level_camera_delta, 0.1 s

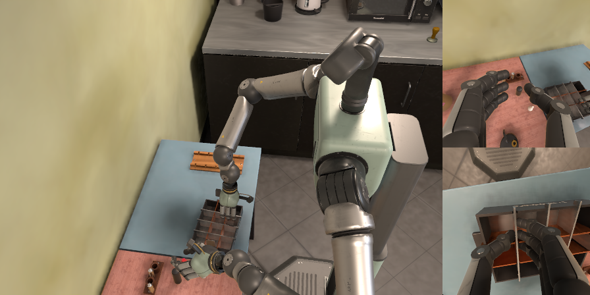R -32 1338 902, -4 99 -12, -23 -13 -96, 0, tips 0 -9 145, 23 8 146, 0 7 147, -23 7 147. L -173 1097 582, -72 57 40, 49 1 87, 26, tips 0 23 145, 23 -21 146, 0 -21 146, -23 -21 146. Base. Camera 2208, -4 72 69, 100 5 0

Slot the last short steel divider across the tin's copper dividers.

R500501500500500500502t500497500i500503500m500502500r500503500 L500500500500500500501t500500500i500501500m500500500r500500500 B500500500
